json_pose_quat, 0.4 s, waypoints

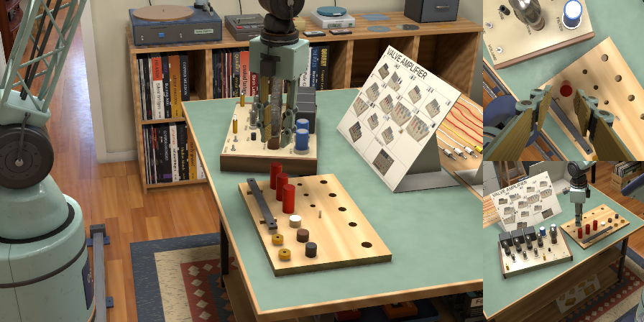R 625 101 166, 0 2 -100, 71 -70 -2, 43. Camera 233 -1270 809, 19 87 -45, 98 -22 0
{"arm": {"position": [0.625, 0.101, 0.166], "rotation": [0.011, -0.922, -0.386, -0.002], "gripper": 0.043}}

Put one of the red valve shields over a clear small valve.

{"arm": {"position": [0.626, 0.094, 0.081], "rotation": [0.000, -0.919, -0.393, 0.001]}}
